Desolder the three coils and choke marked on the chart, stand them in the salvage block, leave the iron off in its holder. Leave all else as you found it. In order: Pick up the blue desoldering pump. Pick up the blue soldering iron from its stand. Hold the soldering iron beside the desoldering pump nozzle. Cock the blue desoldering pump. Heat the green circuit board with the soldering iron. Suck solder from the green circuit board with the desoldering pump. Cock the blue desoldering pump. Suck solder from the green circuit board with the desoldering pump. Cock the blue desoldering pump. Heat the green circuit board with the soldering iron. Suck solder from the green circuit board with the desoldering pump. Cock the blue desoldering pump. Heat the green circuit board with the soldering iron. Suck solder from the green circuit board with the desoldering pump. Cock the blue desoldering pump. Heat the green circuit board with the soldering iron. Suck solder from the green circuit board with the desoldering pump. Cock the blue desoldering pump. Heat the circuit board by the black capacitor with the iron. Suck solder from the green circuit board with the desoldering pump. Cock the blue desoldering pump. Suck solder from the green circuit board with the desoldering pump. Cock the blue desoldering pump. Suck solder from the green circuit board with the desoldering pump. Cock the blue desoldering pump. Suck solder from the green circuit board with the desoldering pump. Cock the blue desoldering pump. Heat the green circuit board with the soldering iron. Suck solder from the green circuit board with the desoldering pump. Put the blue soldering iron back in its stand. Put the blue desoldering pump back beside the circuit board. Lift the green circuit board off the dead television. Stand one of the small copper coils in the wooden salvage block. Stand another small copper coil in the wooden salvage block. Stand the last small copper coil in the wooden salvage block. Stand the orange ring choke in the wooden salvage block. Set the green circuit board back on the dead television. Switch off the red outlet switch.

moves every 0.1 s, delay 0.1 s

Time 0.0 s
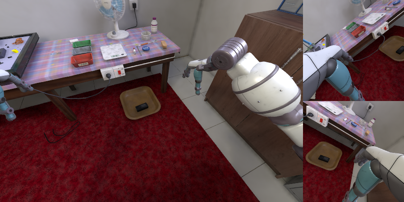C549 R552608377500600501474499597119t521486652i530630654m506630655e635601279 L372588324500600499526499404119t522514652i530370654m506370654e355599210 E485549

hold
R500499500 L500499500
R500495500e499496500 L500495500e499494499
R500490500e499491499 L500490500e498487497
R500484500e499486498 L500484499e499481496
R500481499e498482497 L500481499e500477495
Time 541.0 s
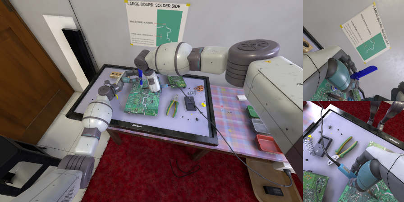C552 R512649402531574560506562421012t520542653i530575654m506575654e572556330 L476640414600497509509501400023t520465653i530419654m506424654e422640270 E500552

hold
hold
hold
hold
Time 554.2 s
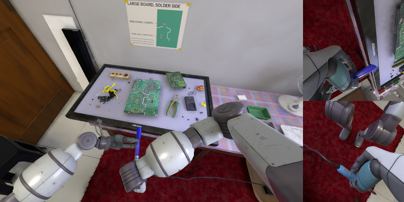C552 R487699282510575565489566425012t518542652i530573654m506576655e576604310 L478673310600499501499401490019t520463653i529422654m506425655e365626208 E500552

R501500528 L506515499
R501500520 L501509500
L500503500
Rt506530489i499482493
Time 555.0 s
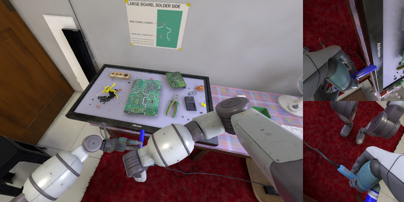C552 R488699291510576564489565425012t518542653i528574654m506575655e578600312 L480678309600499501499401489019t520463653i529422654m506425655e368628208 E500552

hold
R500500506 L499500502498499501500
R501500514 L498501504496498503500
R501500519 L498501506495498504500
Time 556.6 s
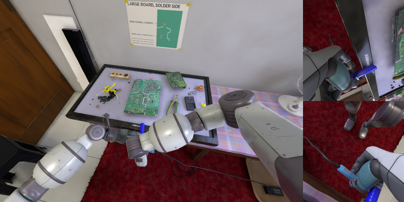C552 R488699310509574567489567427012t519542653i528574654m506575654e580594315 L480678322600505503505400497019t520462653i529421654m506424655e371630221 E500552

R501501512 L500499503
R501502510
hold
R502502509
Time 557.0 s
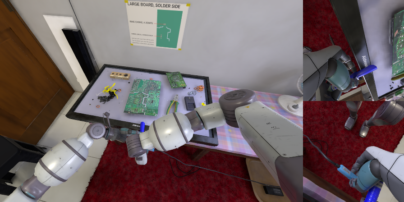C552 R488698312509573568490568428012t519542653i528574654m506575654e579594316 L480678323600506503506400497019t520462653i529421654m506423655e371631221 E500552

hold
hold
L500500501499501498500t501492498i500505499m500507497
L501501501499503497500t500498500i500501500m500502500
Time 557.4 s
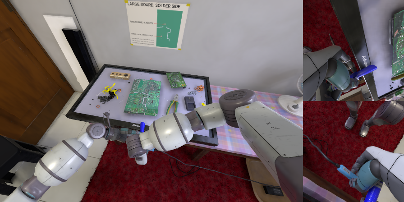C552 R488698312509573568490569428012t519542653i528574654m506575654e580594316 L480678323600505503506400497019t520462653i529421654m506423655e371631221 E500552

L501502501498504496500t500501500i500499500m500499500
L501501500498504496500
Lt500501500
Li500501500m500499500
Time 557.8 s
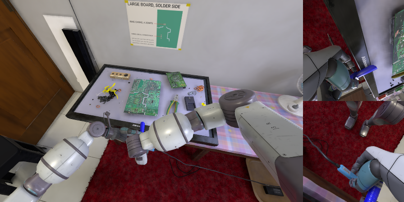C552 R488698312509573568490569428012t519542653i528574654m506575654e580594315 L480678323600500498500400499023t520463653i530418655m506421655e372631223 E500552

Lt500503500i500499500m500498500
L501501500i500499499m500498499
hold
L501502500t502496500m500504500
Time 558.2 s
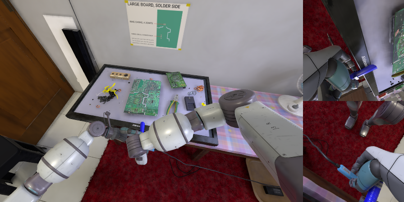C552 R488698312509572568490569428012t519542653i528574654m506575654e579594316 L480678323600500498500400499028t520466653i530416654m506419654e372631223 E500552

L500503500t502495500i500498500
L500503500t501495500i500498501m500505500
L500502500t500499500m500500499
Lt501496499i500502500m500500499
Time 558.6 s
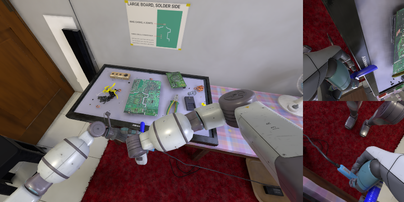C552 R488699312509572568490569428012t519542653i528574654m506575654e579594316 L480679323600500498500400499025t521464654i530414655m506423655e372632223 E500552

hold
Lt500495499i500503499m500502500
R501501508 L500501500500501500500
R501501500
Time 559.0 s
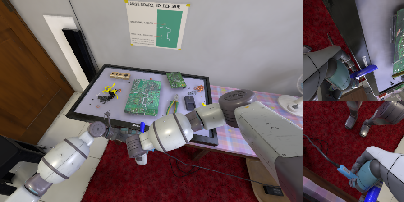C552 R488699312509572568490569428012t519542653i528574654m506575654e579594316 L480679323600500498500400499024t521463653i530417654m506422654e372632223 E500552

R501501490 L500502499
R501501481 L500501499t501496499
R500501471
R499499463 L500498499
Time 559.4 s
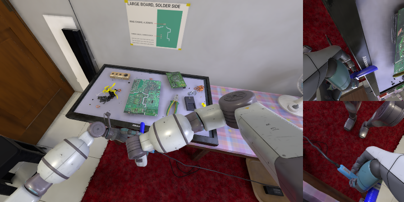C552 R488699306510575566489566426012t519542653i528574654m506575654e580596314 L480679322600500497500400499023t521463653i530417654m506422655e372631222 E500552

R500498459e496511494 L500496499
R506489461e502505496 L498485500
R514479468 L495473501
R522466484500500498500 L493466504501500500500
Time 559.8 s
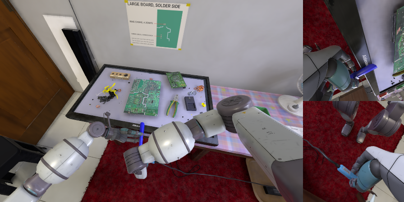C552 R490696291510576565489565425012t519542653i528574654m506575654e581598312 L480675322600500497500400499023t522463653i530417654m506422655e370630222 E500552

R526458499499500497500 L492467506503500500500
R528454510499500496500 L491469510509500500500
R529453513499500495500 L490472514515499500500
R530452514499500494500e523461510 L489473517519499500500
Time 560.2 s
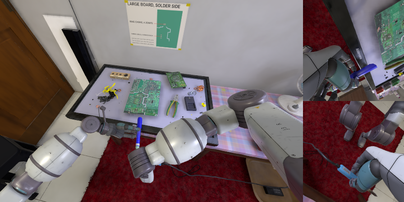C552 R500680290512576564491565424012t519542653i528574654m506575654e591587315 L476662325600501498501400491023t522463653i530416654m506422655e365626222 E500552

R530452514499501494500e523460508 L489474518520499500500
R529453515500501495500e524461505 L489474519520498500500
R528455517500501495500e524462503 L489475519520498500500
R524461523499500495500 L489475519520498500500
